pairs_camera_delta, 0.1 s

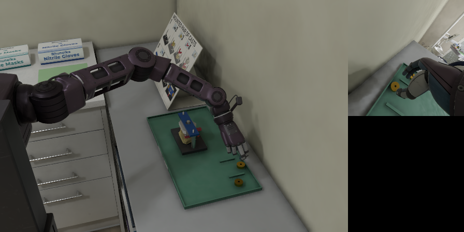R 217 119 1272, 23 76 61, 34 53 -78, 34, tips 12 16 105, 20 63 105, 5 63 105, -8 34 56, -18 33 50. Base. Camera 903, -3 -82 -57

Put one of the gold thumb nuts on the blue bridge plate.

position x=+3 y=+7 z=+2 rotation rx=+0.2 ry=+1.1 rz=+0.5 grip=-1 thumb thumb_x=+0 thumb_y=+0 thumb_z=+0 index index_x=+0 index_y=+0 index_z=-1 middle middle_x=+0 middle_y=+0 middle_z=+0 ring ring_x=+0 ring_y=+0 ring_z=+0 little little_x=+0 little_y=+0 little_z=+0 | base forward=+0 left=+0 turn_left=+0.0
